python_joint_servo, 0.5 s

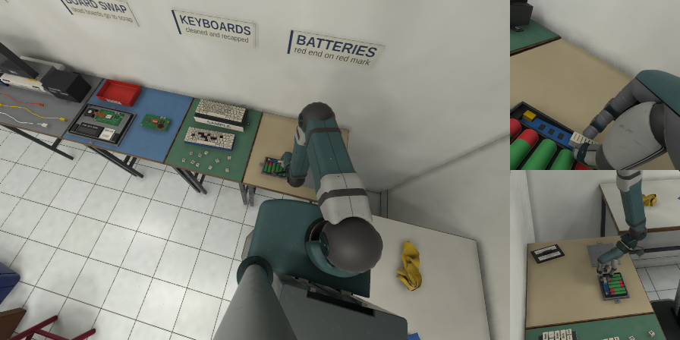R joints -18 91 105 -66 22, 473 160 35, 18 29 -94, 98 1 19, 1, tips 17 34 124, 16 56 125, 7 44 68. Torso joints 933. Camera -6 187 1040, 36 9 -93, 25 -97 0
arm.servo_j([-0.311, 1.584, 1.833, -1.159, 0.376])
arm.gripper.move(0.001)
arm.move_thumb(0.017, 0.034, 0.124)
arm.move_index(0.016, 0.056, 0.125)
arm.move_middle(0.007, 0.044, 0.068)
torso.move(0.933)

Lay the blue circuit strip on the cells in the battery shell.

arm.servo_j([-0.309, 1.589, 1.827, -1.159, 0.374])
arm.gripper.move(0.014)
arm.move_thumb(0.016, 0.021, 0.124)
arm.move_index(0.015, 0.070, 0.125)
arm.move_middle(0.007, 0.044, 0.070)
